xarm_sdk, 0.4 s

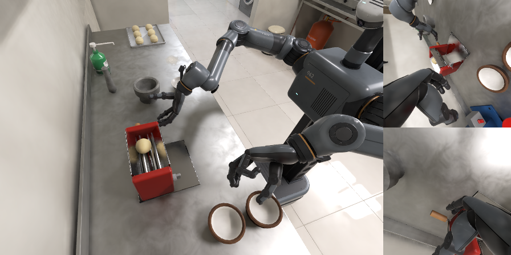R 777 -158 142, 98 -5 -19, -18 20 -96, 96, tips 17 -13 122, 29 105 124, 6 107 125, -18 107 121. L 632 291 254, 66 51 -55, -45 85 25, 50, tips 17 -13 124, 27 -80 125, 6 -80 124, -13 -40 67. Camera 822 410 689, -22 -60 -77, -95 31 2
right.set_servo_cartesian([777.1, -158.2, 142.1, -101.1, 10.8, -95.0])
right.set_gripper_position(850)
right.move_thumb(16.7, -12.5, 121.6)
right.move_index(28.9, 104.7, 123.9)
right.move_middle(5.6, 106.9, 124.6)
right.move_ring(-18.0, 107.3, 120.9)
left.set_servo_cartesian([631.5, 290.9, 254.2, 155.4, 53.0, -172.0])
left.set_gripper_position(444)
left.move_thumb(17.1, -13.3, 123.6)
left.move_index(26.6, -80.1, 124.7)
left.move_middle(5.6, -79.9, 124.3)
left.move_ring(-13.1, -40.4, 66.5)

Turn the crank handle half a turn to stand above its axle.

right.set_servo_cartesian([812.4, -162.8, 98.8, -98.0, 0.9, -90.2])
right.move_thumb(16.7, -13.1, 122.6)
right.move_index(29.0, 105.7, 124.0)
right.move_middle(5.6, 107.0, 125.0)
right.move_ring(-17.9, 107.2, 120.9)
left.set_servo_cartesian([631.3, 290.9, 254.1, 155.2, 53.0, -172.2])
left.move_thumb(17.2, -13.2, 123.6)
left.move_index(26.5, -80.5, 124.4)
left.move_middle(5.6, -80.6, 124.3)
left.move_ring(-13.3, -40.6, 66.0)
